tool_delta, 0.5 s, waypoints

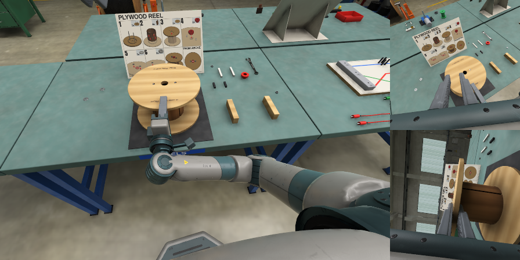R -110 434 465, -8 0 100, 0 100 0, 12. L -211 121 441, 18 76 63, 96 -1 -26, 24. Base. Camera 1448, 0 79 61, 100 0 0

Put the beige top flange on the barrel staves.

R502502500503499500488 L500500500500500500500 B500500500
